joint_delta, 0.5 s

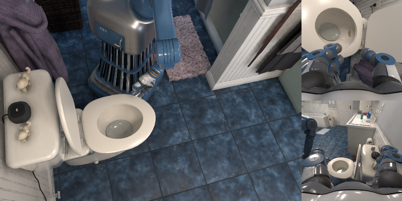R joints 34 -3 5 143 79 64 -57, 368 -156 1100, 57 80 -18, 81 -58 0, 115, tips 0 -72 116, 15 70 117, -15 70 117. L joints 33 77 -25 125 135 75 -35, 315 270 619, 70 -24 -68, 56 -41 72, 38, tips 0 31 116, 15 -29 117, -15 -30 117. Torso joints 131. Camera 874 547 1828, -41 -14 -90, -50 86 9

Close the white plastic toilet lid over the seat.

R500500500500499500500500 L282330553646724360460500t500500500i500500500m500500500
